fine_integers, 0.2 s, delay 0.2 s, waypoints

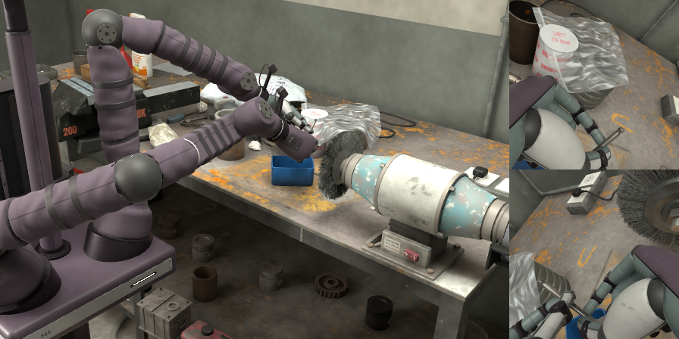R 281 607 1048, -44 75 -50, 89 30 -34, 0, tips 15 32 140, 15 49 141, 7 36 69, -9 35 61, -22 34 54. L 278 627 1082, 85 16 -50, 37 -86 34, 0, tips 15 -33 139, 16 -49 140, 7 -37 66, -9 -36 58, -23 -35 52. Camera 1148 -582 1677, -59 68 -44, 75 67 2
28071,60715,104807,-13974,-15898,-3797,0,1491,3182,13953,1472,4940,14087,711,3624,6895,-893,3454,6052,-2240,3406,5388,27821,62699,108208,25145,7761,15055,0,1517,-3316,13938,1572,-4942,14034,708,-3734,6582,-888,-3579,5826,-2261,-3531,5217

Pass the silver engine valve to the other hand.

28038,60634,104800,-13975,-15899,-3791,2823,1482,1075,13961,1491,7396,14087,710,3322,7435,-891,3326,6792,-2239,3278,6029,27806,62642,108237,25145,7689,15039,0,1608,-4539,13563,1742,-3789,13497,705,-3737,6573,-885,-3556,5841,-2259,-3535,5210
